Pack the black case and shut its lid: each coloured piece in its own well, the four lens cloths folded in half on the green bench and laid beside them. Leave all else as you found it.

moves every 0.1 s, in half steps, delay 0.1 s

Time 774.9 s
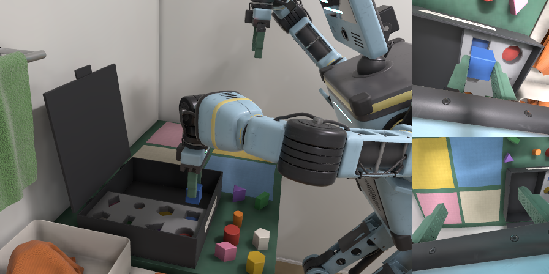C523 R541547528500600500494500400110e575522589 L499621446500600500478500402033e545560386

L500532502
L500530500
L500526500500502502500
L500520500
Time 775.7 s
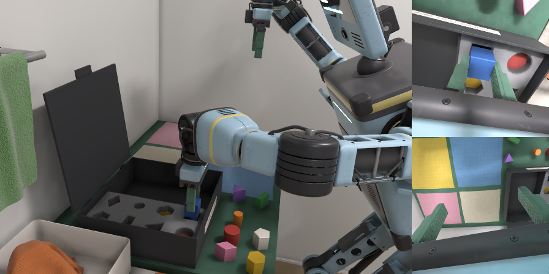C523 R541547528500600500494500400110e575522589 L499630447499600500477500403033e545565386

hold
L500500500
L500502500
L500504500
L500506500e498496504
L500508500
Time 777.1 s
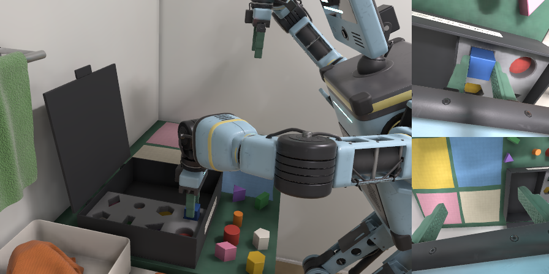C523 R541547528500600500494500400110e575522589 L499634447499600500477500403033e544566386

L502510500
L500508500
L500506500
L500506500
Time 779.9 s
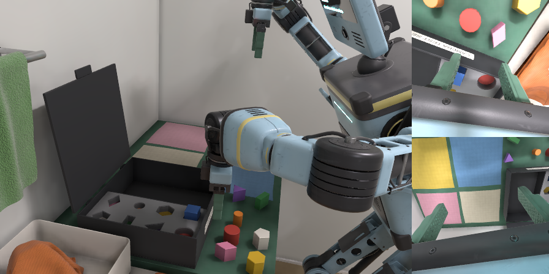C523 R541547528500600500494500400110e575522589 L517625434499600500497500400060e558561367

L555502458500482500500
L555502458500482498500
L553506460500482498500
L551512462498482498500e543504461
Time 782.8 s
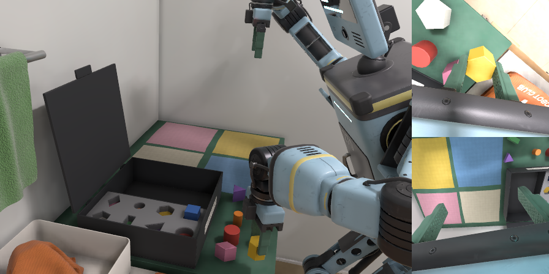C523 R541547528500600500494500400110e575522589 L538633418500600500520500402038e575567352

L485438509e491472509
L471448516500498500500e479472520
L458464525500496500500e466476529
L450482530e457484537
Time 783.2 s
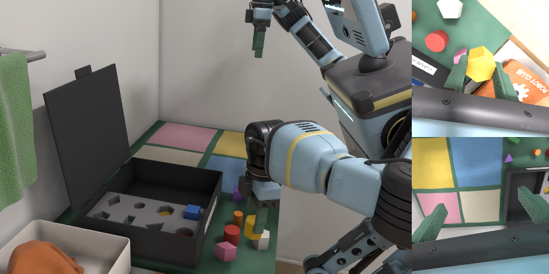C523 R541548528500600501494501400110e575522590 L532622421500600500521500402038e571561355

L444492532500498500500
L444498534500498500500
L444502534500496500500
L444504534
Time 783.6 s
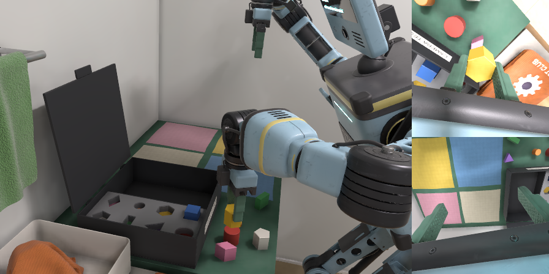C523 R541547528500600500494501400110e575522589 L520621428501600500523499403038e561560364

L444504534500498502500
L444504532500498502500
L444504532e464496547
L444504534500496500500e466494551
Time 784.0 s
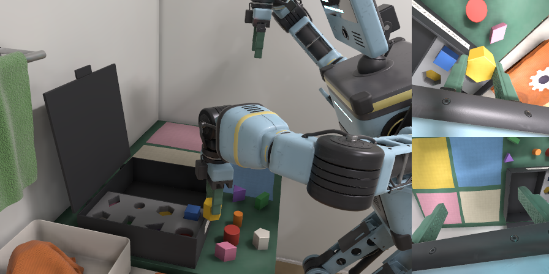C523 R541547528500600501494501400110e575522589 L508621435501600500525500403038e553560374

L444502534
L444502532
L444504532500498502500
L444504534500496502500
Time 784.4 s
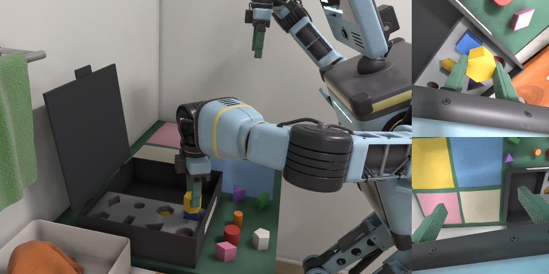C523 R541547528500600500494501400110e575522589 L496622442501600500527499404038e546561385

L444502534
L450504530498498500500
L456504525
L465502521500498502500
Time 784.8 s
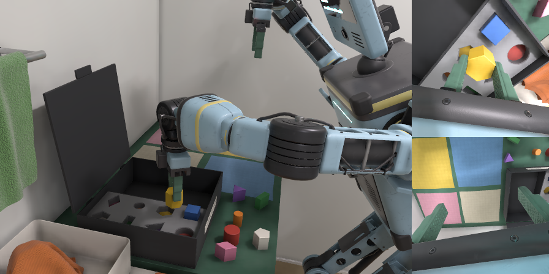C523 R541547528500600501494501400110e575522589 L485623449501600499529499404038e540563397

L477500514
L488500507
hold
hold
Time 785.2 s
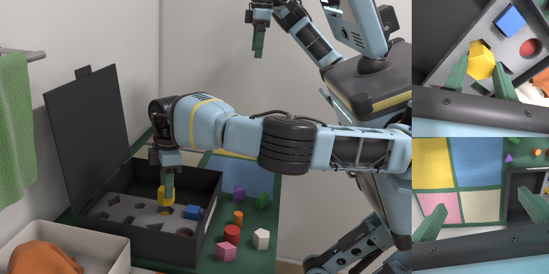C523 R541547528500600500494500400110e575522589 L482623451500600499529499404038e539564401

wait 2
L498502500e500496502
L498506500e500498502
L500508500e498498504
L500510500e498504502
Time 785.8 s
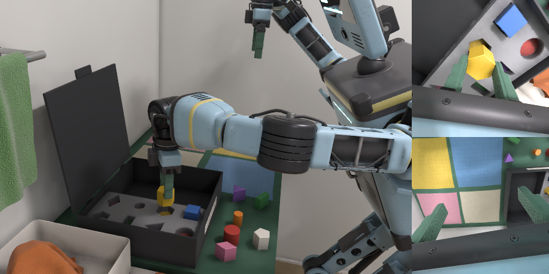C523 R541547528500600500494500400110e575522589 L481624451500600499529499404038e539563401

L498510502e498508502
L498512502e498504504
L498508502e500500502
L500510500500502500500e500504500
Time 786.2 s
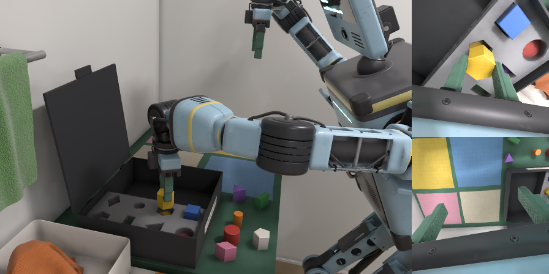C523 R541547528500600500494500400110e575522589 L481626451500600499529499404038e539564402

L500514500
L498510500
L500510500
L500510500
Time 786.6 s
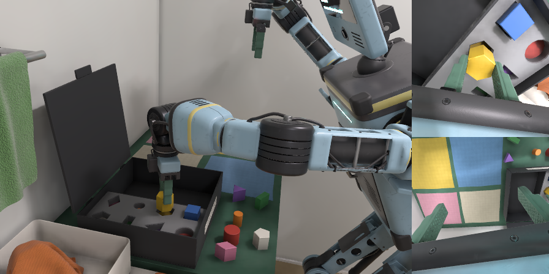C523 R541547528500600500494500400110e575522589 L481628451500600499528499404038e539565402

L500510500
L500510500
L500510500
L500510500
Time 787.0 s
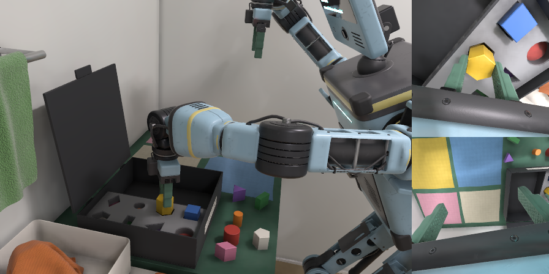C523 R541547528500600500494500400110e575522589 L481630451500600499529499404038e539567402

L500510500
L500512500
L500512500
L500510500
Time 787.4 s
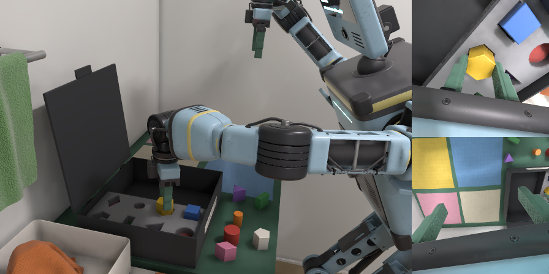C523 R541547528500600500494500400110e575522589 L481633451500600499529499404038e539568402

L500510500
L500510500
L500510500
L500508500
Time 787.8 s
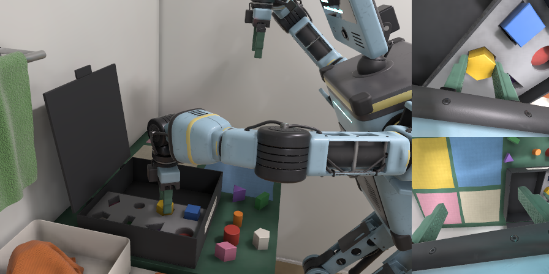C523 R541547528500600500494500400110e575522589 L481635451500600499529499404038e538569402

hold
L500502500
L500502500
hold
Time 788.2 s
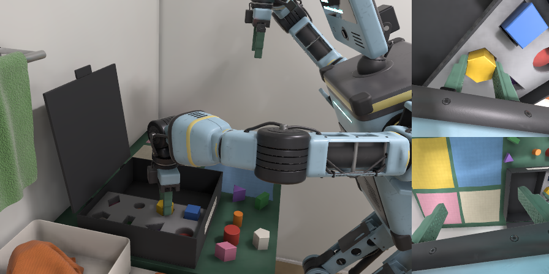C523 R541547528500600500494500400110e575522589 L481636451500600499529499404038e538570402

hold
hold
L500500500500500500510
hold
hold
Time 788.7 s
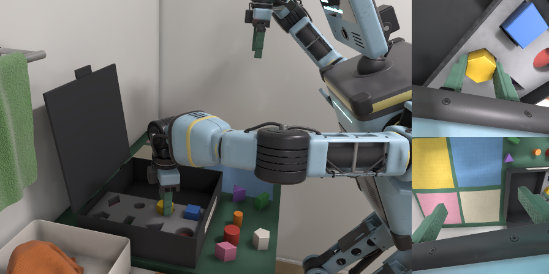C523 R541547528500600500494500400110e575522589 L481636451500600499529499404048e538570402

hold
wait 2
L500488500
L500472500
L500456500
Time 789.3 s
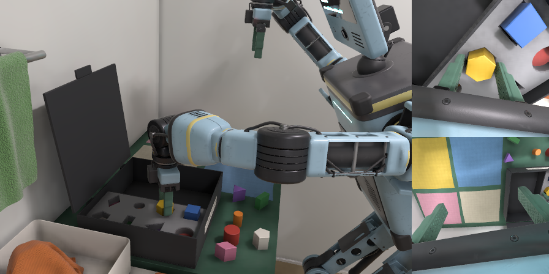C523 R541547528500600500494500400110e575522589 L481633451500600499529499404048e539568402

L506448500500500500512
L524456494500496500500e510468475
L543470491500492500500
L557486488500492500500
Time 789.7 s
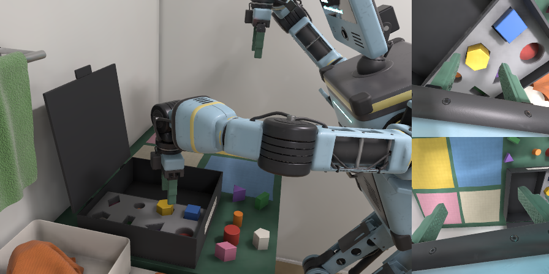C523 R541547528500600500494500400110e575522589 L486624450500600499531499405060e540563397

L563496487500492500500
L565502487500490500500
L565504487500490500500e522490452
L565504487502490500500e521488458
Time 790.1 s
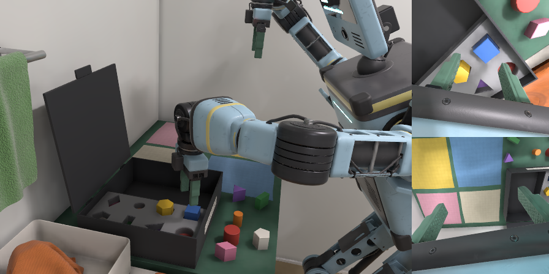C523 R541547528500600500494500400110e575522589 L500624448499600499538500407060e545561386

L565504487502490498500
L563504487500490498500
L563504487500490500500
L563508487500490500500
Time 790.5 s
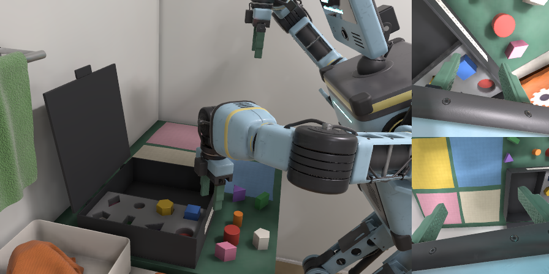C523 R541547528500600500494500400110e575522589 L513625445499600500544500410060e550560378

L561516487500490498500
L549532490500492498500
L535550491e507516485
L520562494
